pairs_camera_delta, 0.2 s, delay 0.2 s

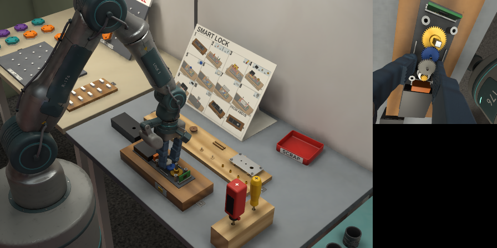R -74 126 1632, -10 84 53, -74 29 -61, 34. Camera 1158, -1 -80 -61

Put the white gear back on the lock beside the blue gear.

position x=-1 y=-10 z=-9 rotation rx=+0.0 ry=-0.1 rz=+0.0
